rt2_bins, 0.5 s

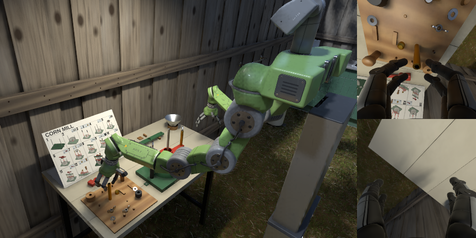R 597 -439 130, 10 -10 -99, 70 71 0, 126, tips 18 -77 145, 18 77 145, -18 78 145, -18 -77 145. L 619 365 96, 24 7 -97, -27 96 0, 36, tips 19 26 147, 18 -26 147, -18 -26 147, -18 26 146. Base. Camera -191 862 932, 56 -69 -46, -75 -66 7

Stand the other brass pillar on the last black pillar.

0 128 128 128 128 128 128 0 128 128 128 128 128 128 128 128 128 128 128 128 128 128 128 128 128 128 218 127 119 128 128 138 127 128 128 128 128 128 128 128 128 128
